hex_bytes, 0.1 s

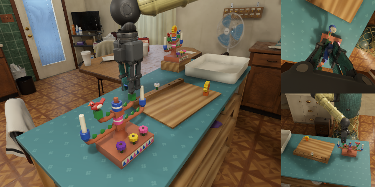R -44 230 544, 0 100 0, 75 0 -66, 19. Camera 436, -2 44 90, 100 5 0

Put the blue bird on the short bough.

8017FD81D800800800DF1
